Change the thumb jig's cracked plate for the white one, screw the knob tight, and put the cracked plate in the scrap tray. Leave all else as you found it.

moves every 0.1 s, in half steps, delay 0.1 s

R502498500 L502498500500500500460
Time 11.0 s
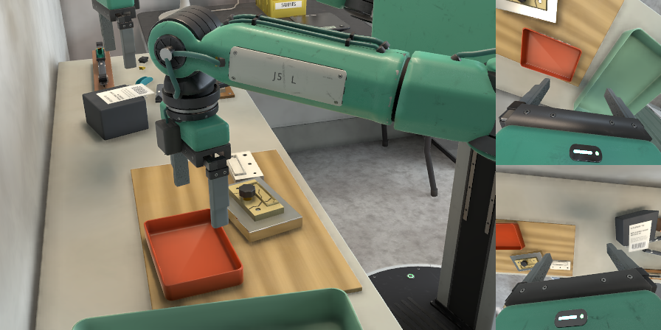C529 R438595528501600501452500588110e473554614 L481612424500600500548500412110e569567395

L502498500500502500460
L503500503500508500460
L504502507500516500462
L505502512500526500500
L508502517501536502500
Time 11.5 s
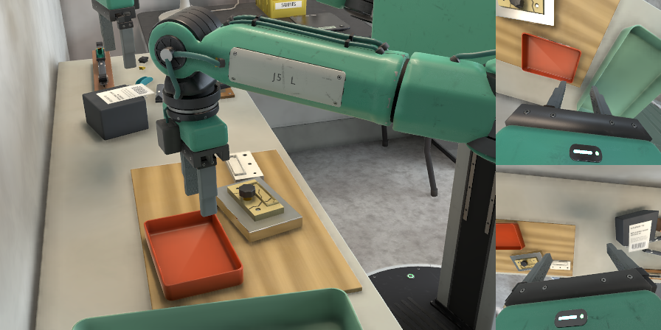C529 R438595528501600501452500588110e473554614 L481612426500600500540500408048e569567395

L509506521501546502500
L511508523500556500500
L509508529500566500500e490504506
L510510534500574500500e490504506
L512510536500582500500e493506504
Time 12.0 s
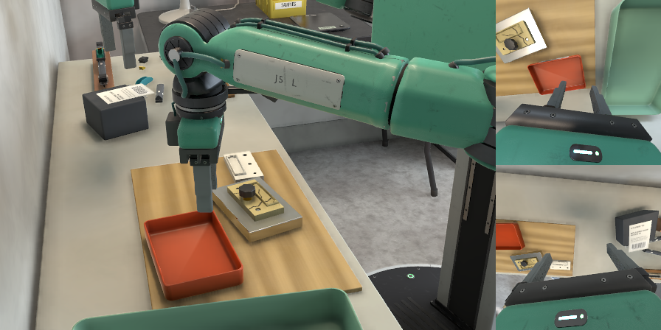C529 R438595528501600501452500588110e473554614 L483614432500600500489500401048e569569395

L513512538500590500500
L514514541500594500500
L516514543500600500500
L515514545500606500500e488514507
L515516547500608500500e488512507
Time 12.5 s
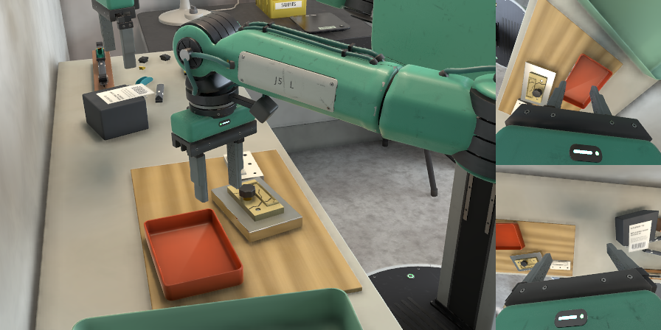C529 R438595528501600501452500588110e473554614 L487618443500600500416500446048e567572396

L515516547500610500500e485508511
L517516548502612500500e485512511
L517516548502612500500e485514511
L515514547500612502500
L515516547500610502500
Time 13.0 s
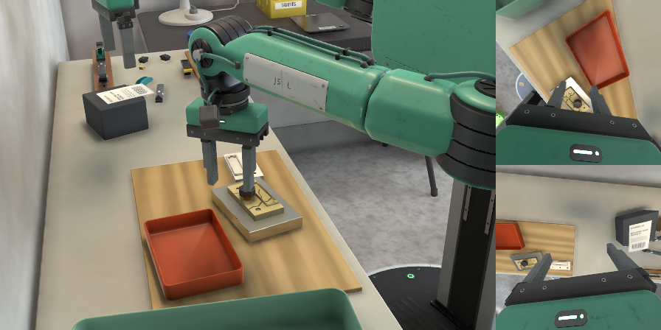C529 R438595528501600501452500588110e473554614 L490623456500600500411500546048e563574398

L515516545500606500500
L516514543500602500500e482512514
L514512541502596500500e484508513
L513512538502590500500e487506511
L512512536500584500500
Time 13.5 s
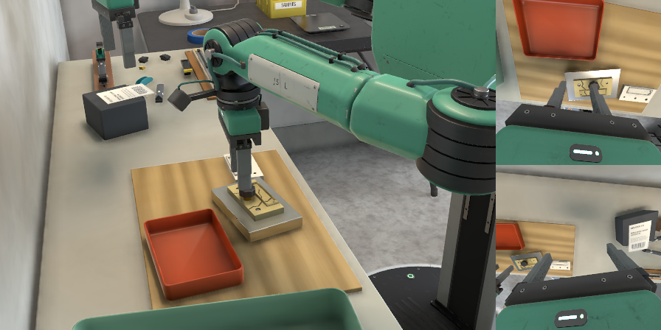C529 R438595528501600501453500588110e473553614 L494627468500600500488500599048e559578401

L511510532500576500500
L512508528500568500500
L510508525500560500500
L507506520500548500500
L506504516502538500500
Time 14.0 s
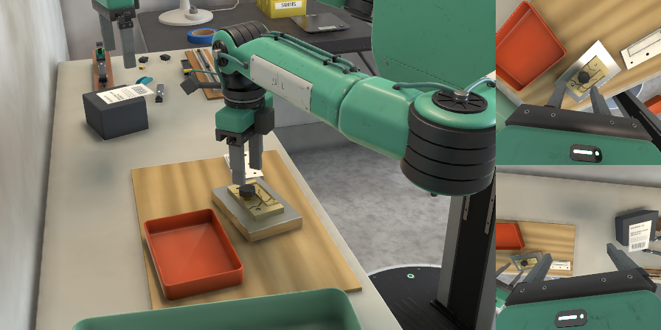C529 R438595528501600501452500588110e473554614 L496630476500600499551500586048e555580405

L505502512502528500500
L504502507500518500500e495498503
L505500503500510500500
L504498501
hold
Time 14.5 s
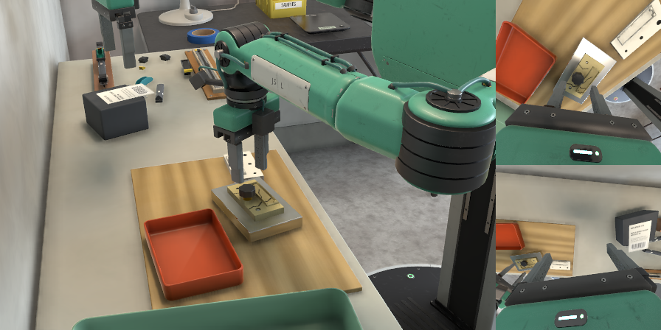C529 R438595528501600501453500588110e473553614 L497631479500600500567500575048e554580406

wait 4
L504496499
hold
L504498499
hold
hold
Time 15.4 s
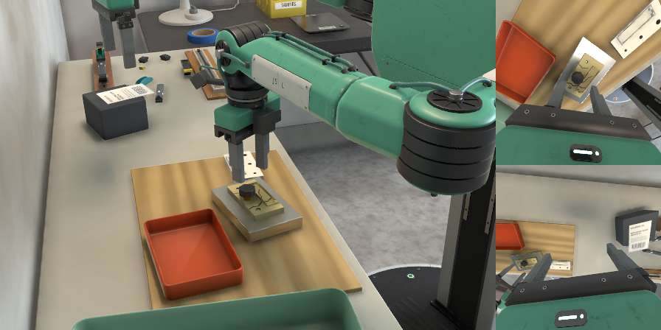C529 R438595528501600501452500588110e473554614 L497631479500600500566500575048e555580406

L496510501498498501500
L491522502
L495530503500498500500
L500532500
L502528500
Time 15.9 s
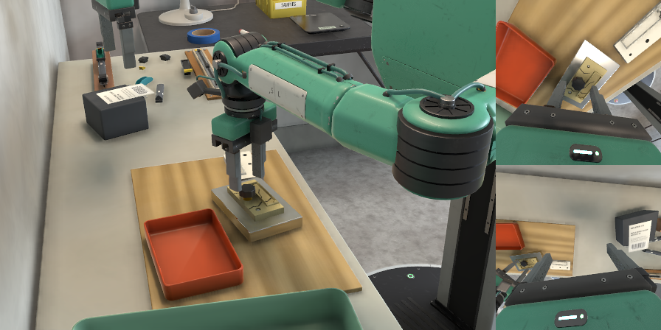C529 R438595528501600500452500588110e473554614 L496636479500600499565501576048e554582407

L502520500
L502512499
L502508499
hold
hold
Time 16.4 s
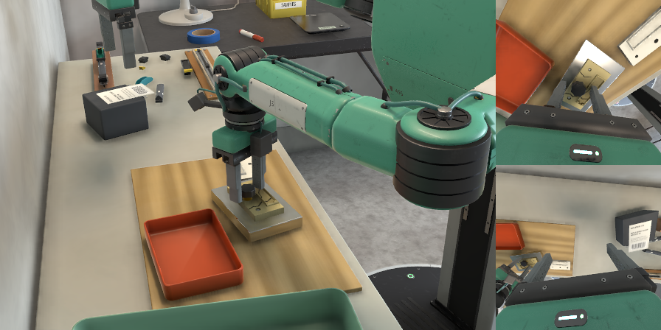C529 R438595528501600501452500588110e473554614 L496641479500600499565501576048e554586407

L502498500500500500477
hold
hold
hold
L502498499500498500500
L502498499500484500500
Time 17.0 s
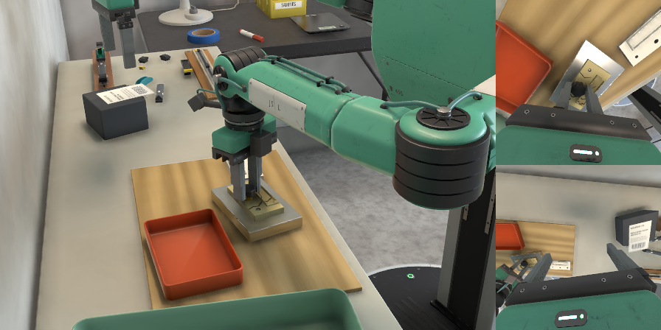C529 R438595528501600501452500588110e473554614 L496641479500600499565501576028e553586407

L502498499500466502500
L502498499500436502500e500500500
L502498499500408500500
L504498499498398500500
L504498499498396500500
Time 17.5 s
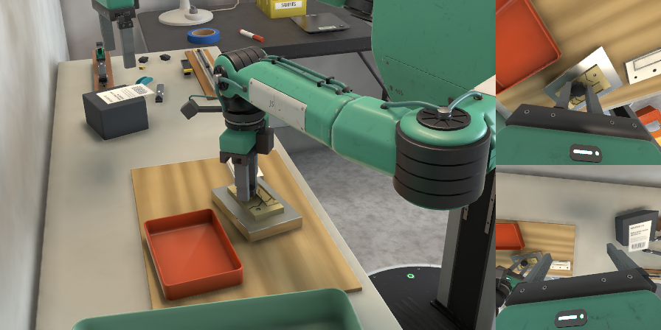C529 R438595528501600500452500588110e473553614 L496641479500600499525501597028e554586407

L504498499500394502500e500502500
L504498499500394502500
L504498499500396500500
L504498499500396500500
L504498499498396500500e497506503
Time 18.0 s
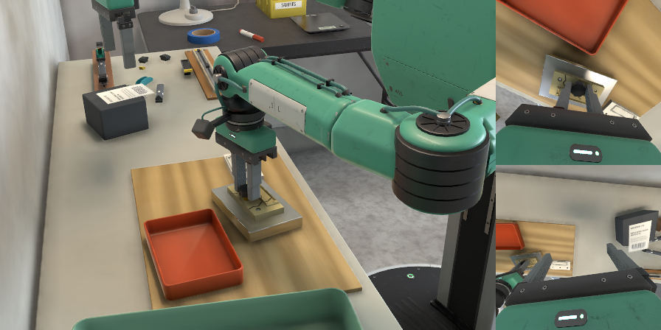C529 R438595528501600500453500588110e473554614 L496641479500600499433501574028e554588407

L504498499498396500500
L504498499500396500500
L504498499500396500500e500504500
L504498499500394500500
L504498499500394502500
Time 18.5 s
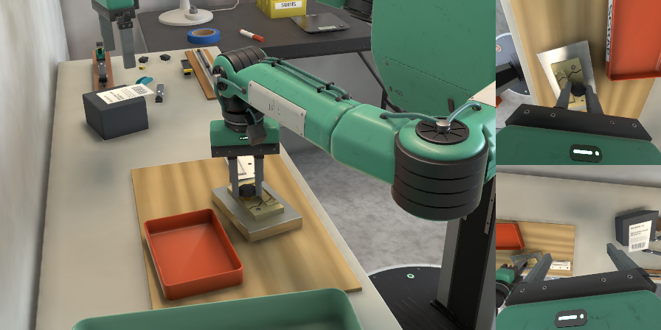C529 R438595528501600501453500588110e473554614 L496641479501600499401501486028e554589407

L504498499498396501500
L504498499498396500500
L504498499500396500500e500506502
L502498499500396502500
L502498499500396500500
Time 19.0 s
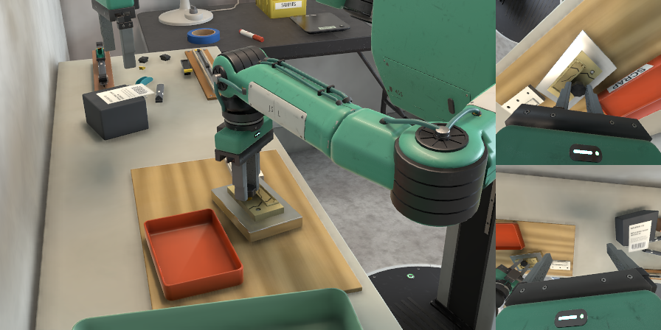C529 R438595528501600500452500588110e473554614 L496641479501600499458500409028e554591407

L502498499500396500500
L502498499500396502500e500508502
L502498499500396502500
L502498499500394500500
L502498499500394500500e500508502
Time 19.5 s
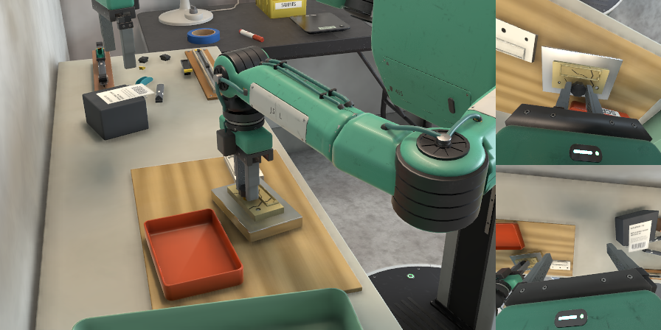C529 R438595528501600501452500588110e473554614 L496641479500600500552500414028e554594407

L502498499498396500500
L502498499498396500500
L502498499500396502500
L502498499500398502500e500506502
L502498499500412500500
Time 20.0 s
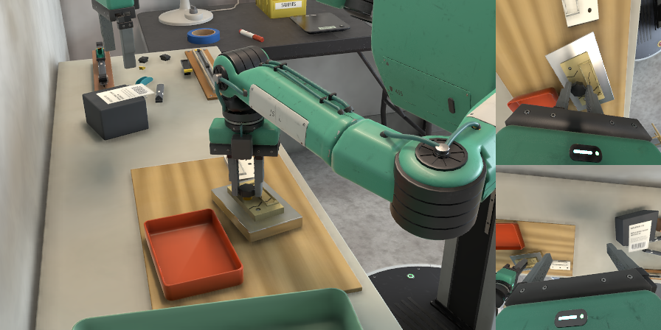C529 R438595528501600500452500588110e473554614 L496641479500600499600500496028e554597408

L502498499500434500500
L502498499498462500500
hold
hold
hold
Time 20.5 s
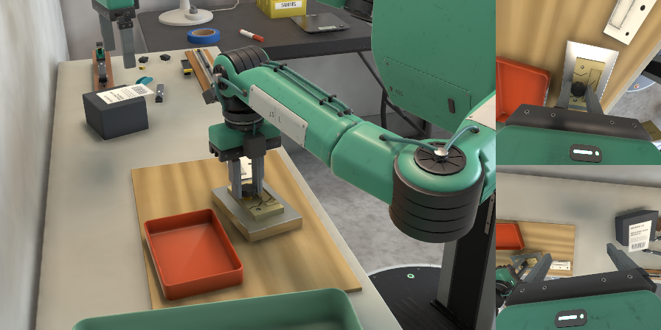C529 R438595528501600500452500588110e473554614 L496641479500600499589500546028e554598409

L502498499500500502510
hold
hold
L502498500500502500500
L502498500500516500500
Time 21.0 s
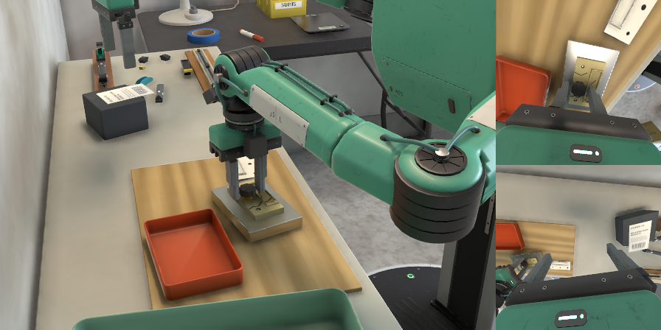C529 R438595528501600501452500588110e473554614 L496641479500600499589501546038e554598408

L504498501500542500500
L504498499500570500500
L502498499500592498500
L502498500500606498500e499484498
L502498500502610500500
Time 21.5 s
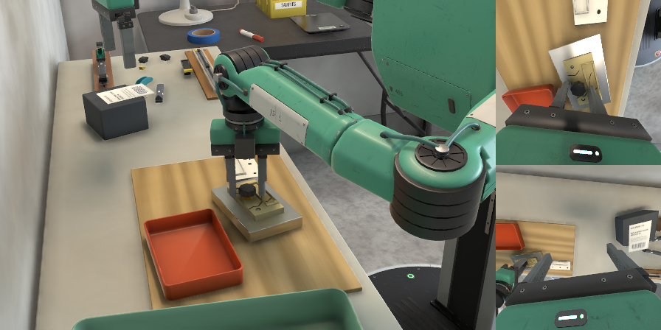C529 R438595528501600501452500588110e473554614 L496641479500600499599500488038e554597408

L502498499502610500500
L502500499500610498500
L502498499500610500500e498486500
L502498500500610500500
L502498500500610500500
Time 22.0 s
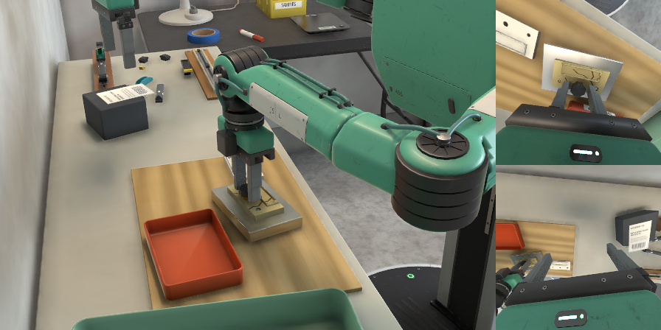C529 R438595528501600501452500588110e473554614 L496641479500600500540500408038e554593407

L502498500500610498500
L502498499500610498500e498492501
L502498499500610500500
L504498499500610500500
L504500499500610500500e498490501
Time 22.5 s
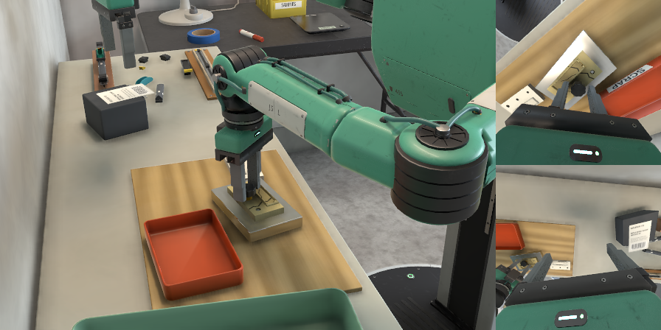C529 R438595528501600501452500588110e473554614 L496641479501600499441500419038e554591407

L502500499500610500500
L502498500502610500500
L502498500500610498500
L502498499500612498500e498490501
L502498499500612500500
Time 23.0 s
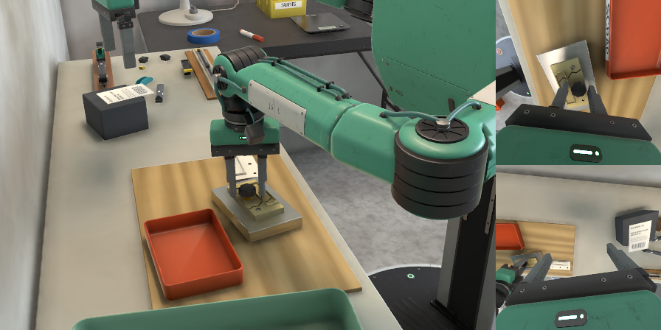C529 R438595528501600501452500588110e473554614 L496641479501600499400501510038e553589407

L502498499500610500500
L502498500500610500500
L502498500502610500500e500496500
L502498499502610500500
L502498499500610500500
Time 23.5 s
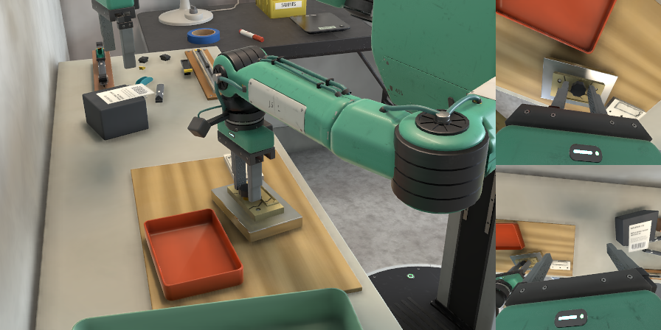C529 R438595528501600501452500588110e473553614 L496641479500600499458501591038e553587407

L502498500500600500500e498492501
L502498500500582500500
L502498499500554500500
L502498499500524500500
hold
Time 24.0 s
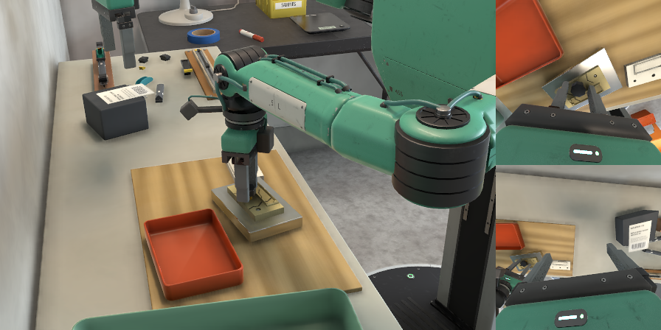C529 R438595528501600500452500588110e473554614 L496641479500600498530502595038e553585407

hold
L502498500500500500479
hold
hold
hold
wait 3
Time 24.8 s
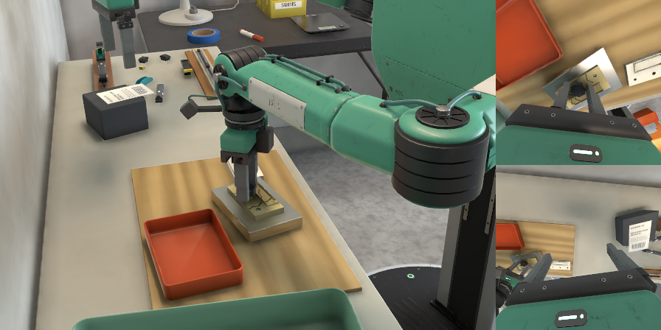C529 R438595528501600501452500588110e473554614 L496641479500600498531502595028e553585407

hold
L502498499500484500500
L502498499500458500500
L502498499500430500500
L502498499500408500500
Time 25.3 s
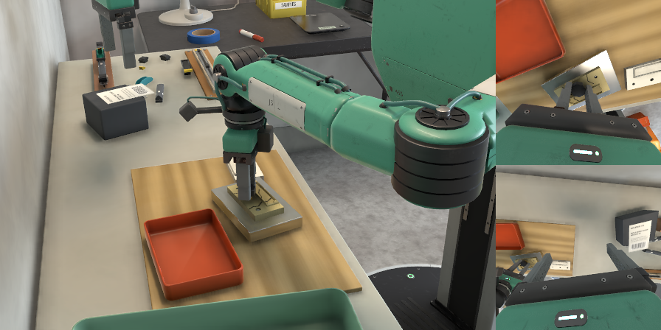C529 R438595528501600500452500588110e473554614 L496641479500600498517502599027e553586407

L502498499500394502500e500502500
L504498499500390502500
L504498499500390502500
L504498499500390502500
L504498499500390502500e500506502
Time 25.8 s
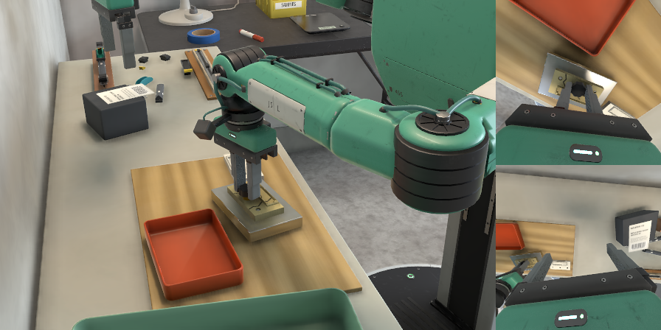C529 R438595528501600500453500588110e473554614 L496641479501600499429501570027e553587407

L502498500500390502500
L502498500498390501500
L502498500498390501500e500508500
L502498500500390502500
L502498500500388502500
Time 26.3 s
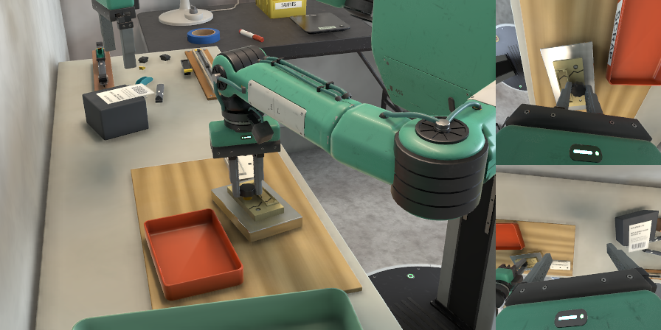C529 R438595528501600501453500588110e473554614 L496641479501600499403501474027e553589407

L502498500500388502500e500502500
L502498500500390502500
L502498500498390501500
L502498500498390501500
L502498500498390501500
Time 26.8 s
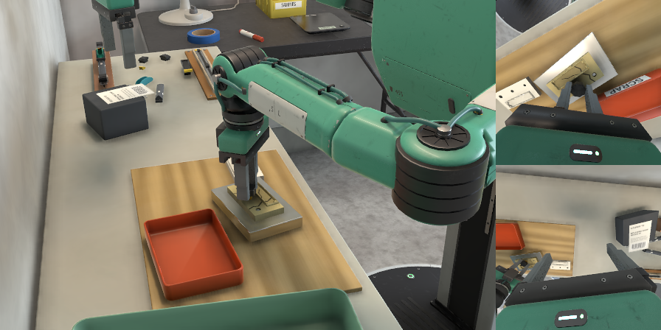C529 R438595528501600501452500588110e473554614 L496641479501600500474500403027e554591407

L502498500498390501500
L502498500498390501500e497502503
L502498499498390501500
L502496499498390500500
L502496499498388500500
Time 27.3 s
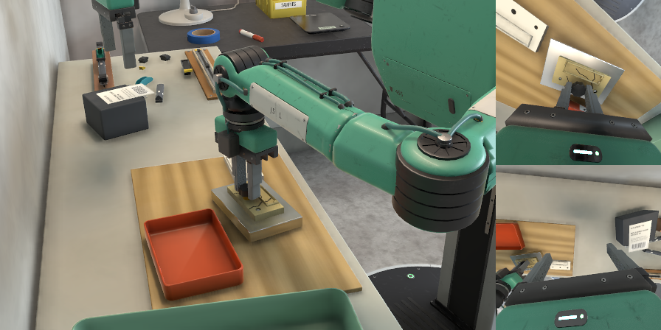C529 R438595528501600501452500588110e473554614 L496641479500600500570500429027e554594407

L502496499498388500500
L502496499498390500500e497506505
L502494499498400500500
L502494499498418500500
L502494499498444500500
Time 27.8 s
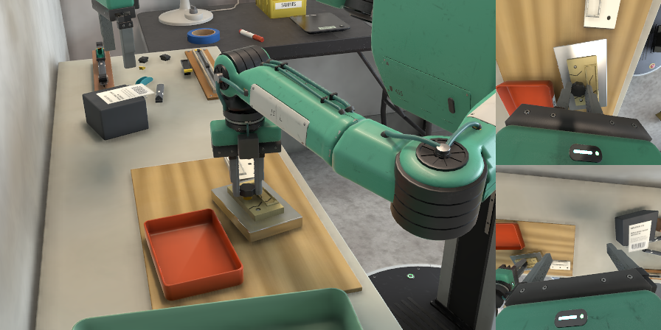C529 R438595528501600500452500588110e473554614 L496641479500600500598500522027e554597408

L502494499498474500500
hold
hold
L502494499500500500511
hold
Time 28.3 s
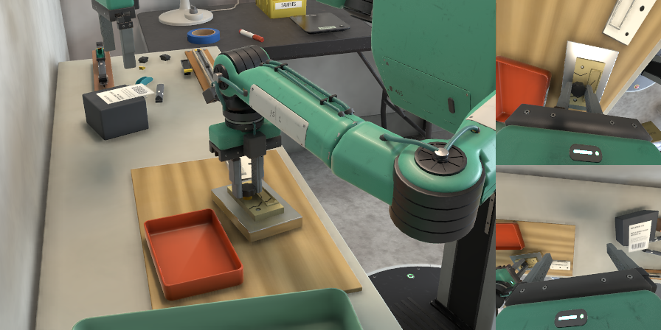C529 R438595528501600501452500588110e473554614 L496641479500600499589500546026e554598408

hold
hold
L502500500500506500500
L502498500500528500500
L502498499500556500500
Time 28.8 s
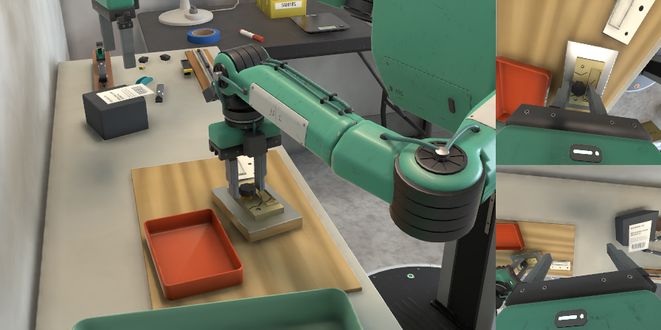C529 R438595528501600501452500588110e473554614 L496640479500600499590500544038e554597408

L504500499500582500500e498488500
L504500501500600500500
L502498500500608500500
L502498499500610500500
L502498499500612498500e498488500
